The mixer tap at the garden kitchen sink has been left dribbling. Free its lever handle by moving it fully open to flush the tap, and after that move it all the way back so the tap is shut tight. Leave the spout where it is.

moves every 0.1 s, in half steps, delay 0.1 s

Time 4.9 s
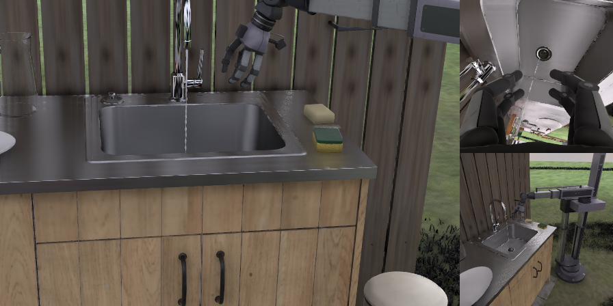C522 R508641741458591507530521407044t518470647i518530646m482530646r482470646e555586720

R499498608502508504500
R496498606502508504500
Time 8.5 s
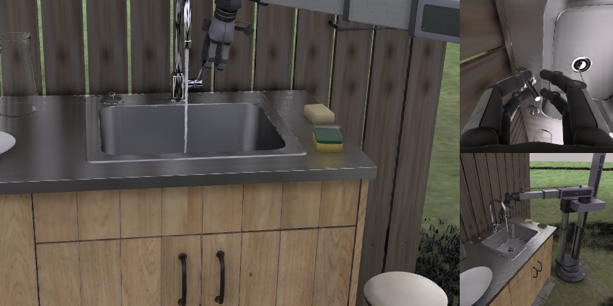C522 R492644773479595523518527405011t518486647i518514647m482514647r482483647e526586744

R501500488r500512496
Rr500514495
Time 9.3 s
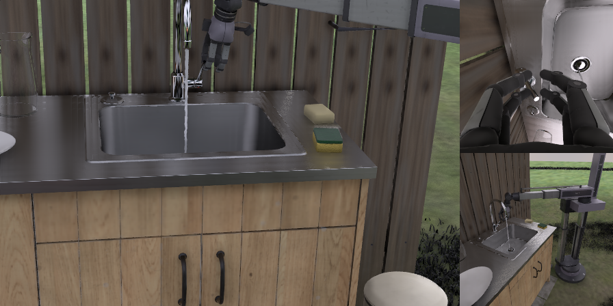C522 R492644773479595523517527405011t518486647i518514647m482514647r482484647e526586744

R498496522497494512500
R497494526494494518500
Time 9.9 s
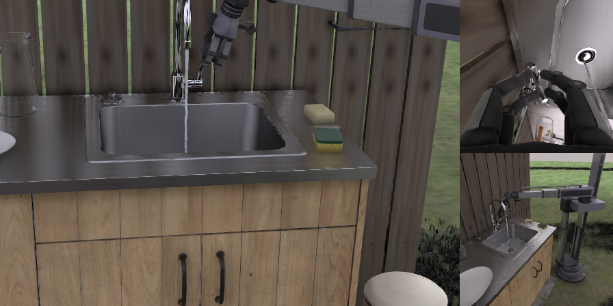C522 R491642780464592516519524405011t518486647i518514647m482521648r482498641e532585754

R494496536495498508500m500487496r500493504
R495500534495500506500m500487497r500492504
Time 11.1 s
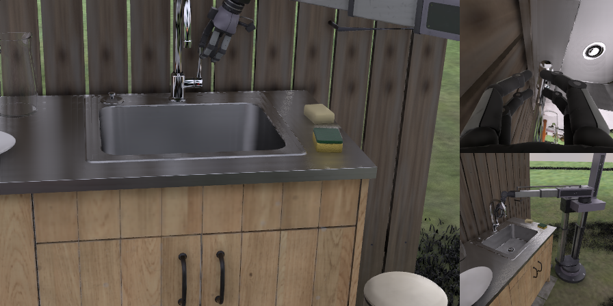C522 R489641790459590512519521404012t518486647i518514647m482518647r482486647e533586767

Rm500486496
hold
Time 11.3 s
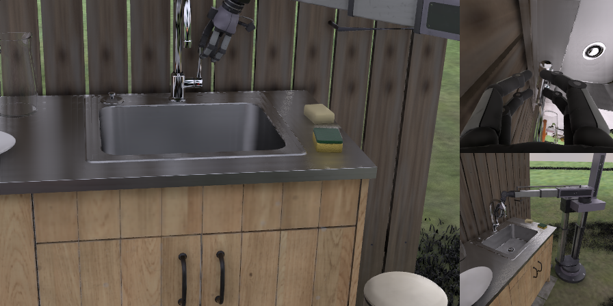C522 R489641790459591511519520404012t518486647i518514647m482518647r482486647e533586767

R497502510t500497500i500503500m500487496r500497500
R498502504t500492500i500509500m500493496r500491500
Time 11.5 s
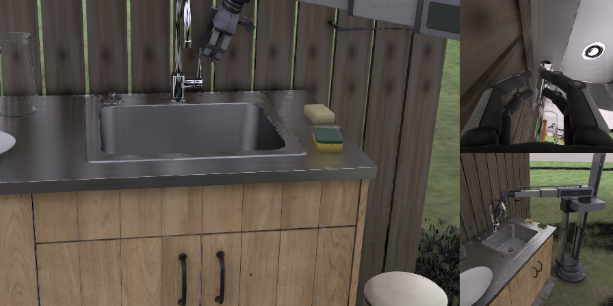C522 R489641790459591511519520404012t518486647i518514647m482518647r482486647e533586767

R498502496t500487500i500514500m500501497r500486500
R501502494t500484500i500517500m500509498r500483500
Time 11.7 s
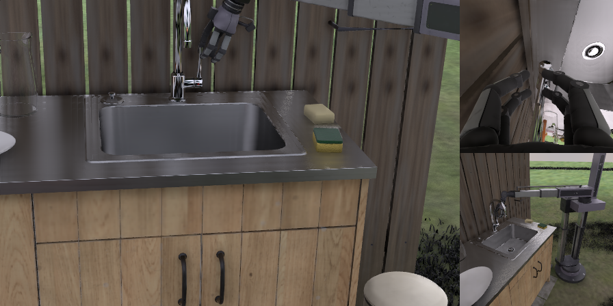C522 R489641790459591511519521404022t518481647i518519647m482517646r482481647e533586767

R507500493t500483500i500518500m500519500r500482500
R520500496500500500500t500484500i500517500m500523501r500484500
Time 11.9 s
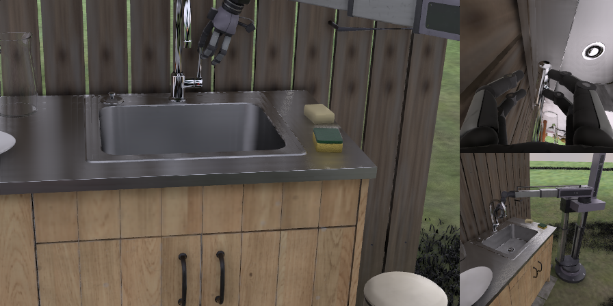C522 R489641789459591512518521404043t518470647i518529647m482522645r482471647e533586766

R532500499i500511500m500518502r500489500
R547500497m500510501
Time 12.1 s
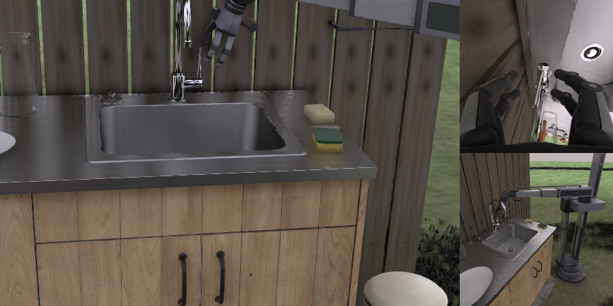C522 R492641789459591512518521404064t518460647i518539647m482536646r482461647e535586765

R559500490
R570500479
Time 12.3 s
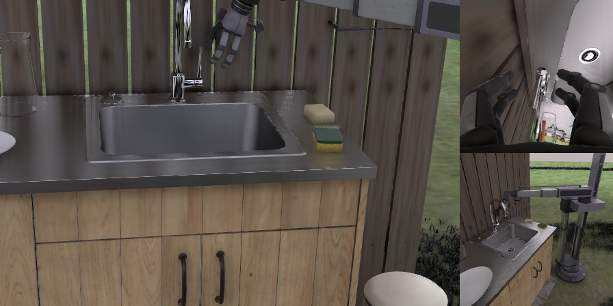C522 R497641789459591512519521404069t518457647i518542647m482542647r482458647e539586765

R574500465
R569500449
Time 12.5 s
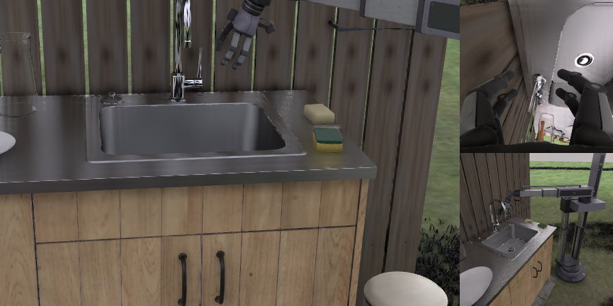C522 R505641786459591512518521404069t518457647i518542647m482542647r482457647e546586762

R565500434
R553500429
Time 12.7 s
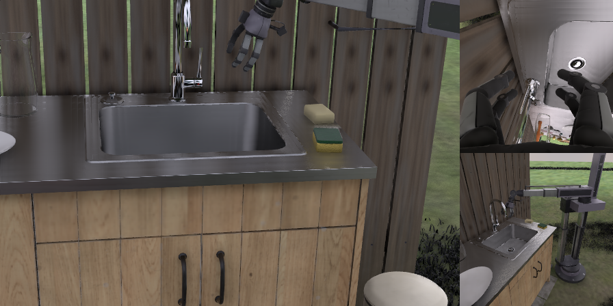C522 R513641780459590512518521404069t518457647i518542647m482543647r482457647e554586757

R543500428
R533502435
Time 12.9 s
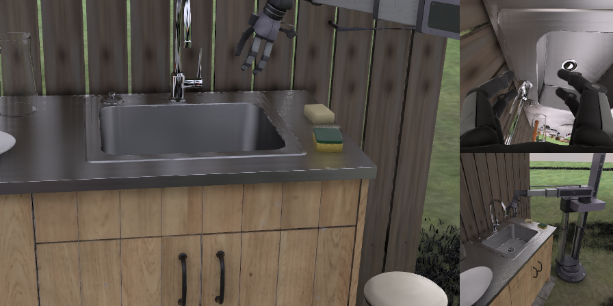C522 R520641770459590512518521404070t518457647i518543647m482543647r482457647e563586746

R523500448
R513500467
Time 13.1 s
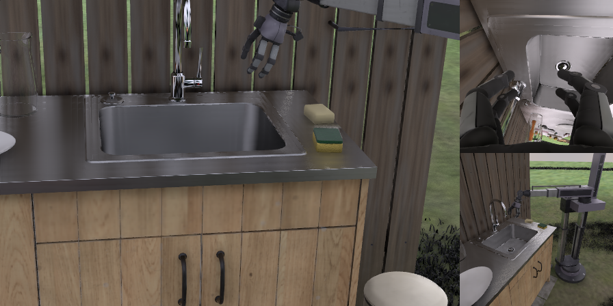C522 R522641766459590512518521404070t518457647i518543647m482543647r482457647e565586743

R506500482
hold
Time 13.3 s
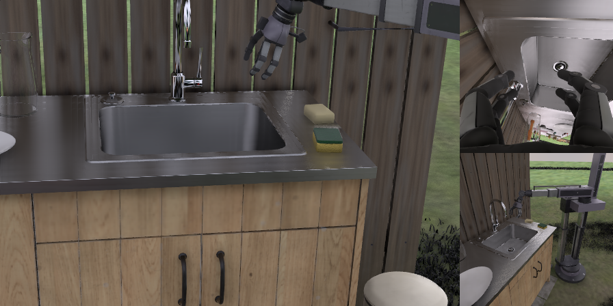C522 R523641763459590512518521404070t518457647i518543647m482543647r482457647e567586739

R500500498
hold
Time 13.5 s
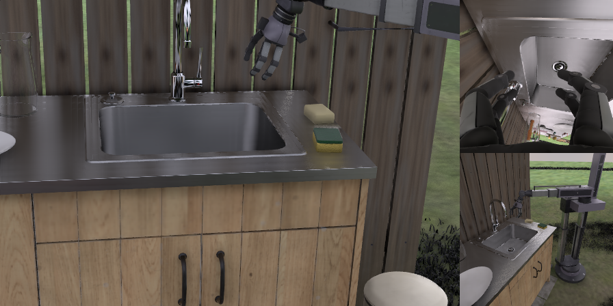C522 R523641762459590512518521404070t518457647i518543647m482543647r482457647e567586738

hold
hold
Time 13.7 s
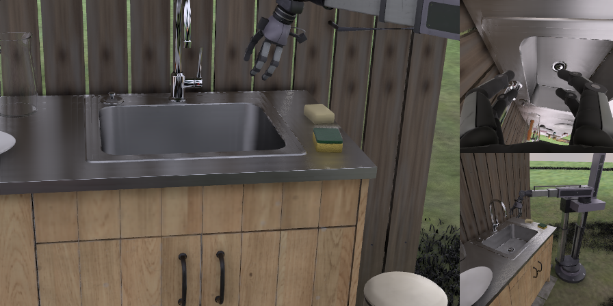C522 R524641762459591512518521404070t518457647i518543647m482543647r482457647e567586738

hold
hold
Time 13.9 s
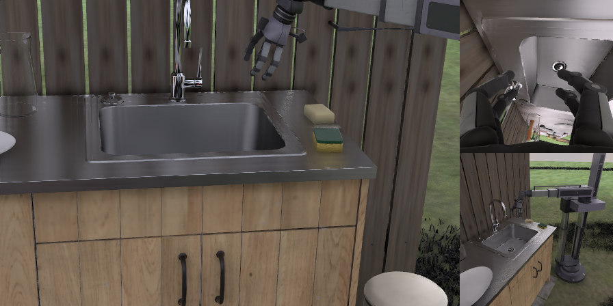C522 R523641762459591512518521404070t518457647i518543647m482543647r482457647e567586738

hold
hold
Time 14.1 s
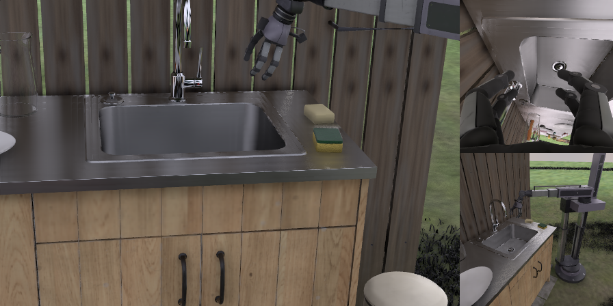C522 R523641762459591512518521404070t518457647i518543647m482543647r482457647e567586738

hold
hold
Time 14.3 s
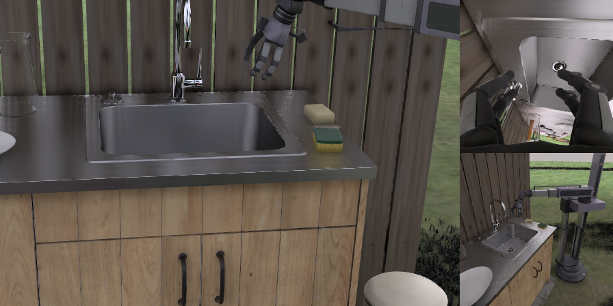C522 R523641762459591512518521404070t518457647i518543647m482543647r482457647e567586738

hold
hold
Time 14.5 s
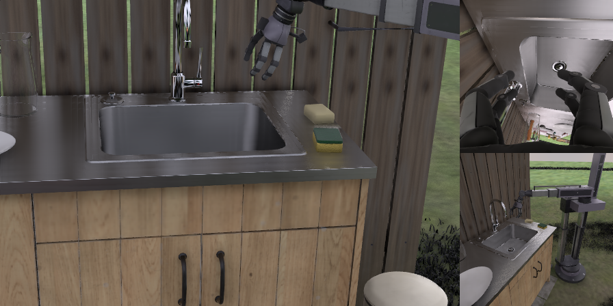C522 R523641762459591512518521404070t518457647i518543647m482543647r482457647e567586738

hold
hold
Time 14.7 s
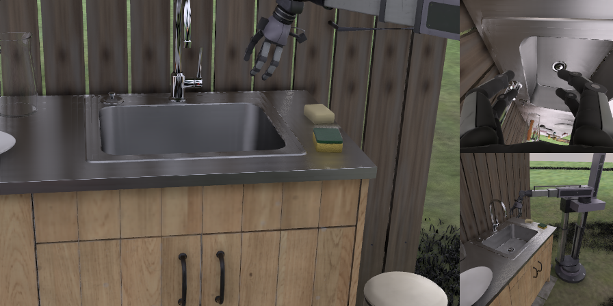C522 R523641762459591512518521404070t518457647i518543647m482543647r482457647e567586738

hold
